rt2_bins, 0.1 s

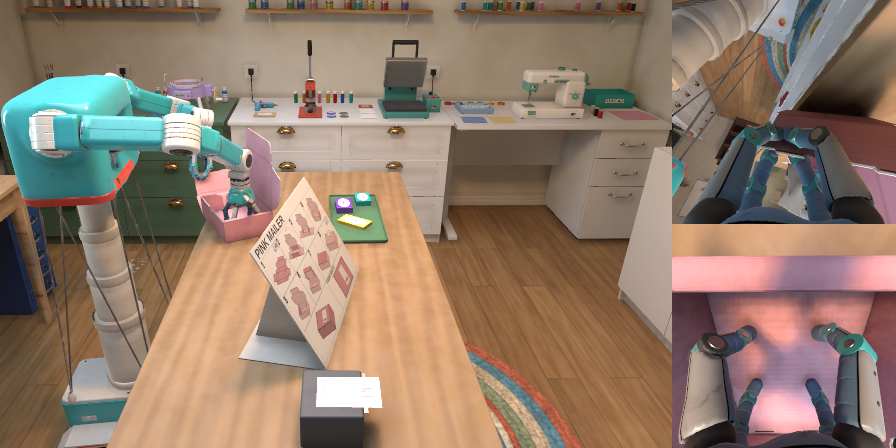R 441 -68 15, 0 0 -100, -93 38 0, 79, tips 0 -46 123, 47 0 123, 0 46 123, -46 0 123. L 293 134 99, -4 -58 -81, 44 72 -53, 2, tips 0 8 122, 8 0 122, 0 -8 122, -8 0 121. Base. Camera 565 -1668 773, 10 90 -43, 99 -10 1

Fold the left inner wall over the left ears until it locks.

0 128 128 128 128 128 128 96 128 128 128 128 128 128 128 128 128 128 128 128 130 121 133 142 134 128 255 128 128 128 128 128 128 128 128 128 128 128 128 128 128 128
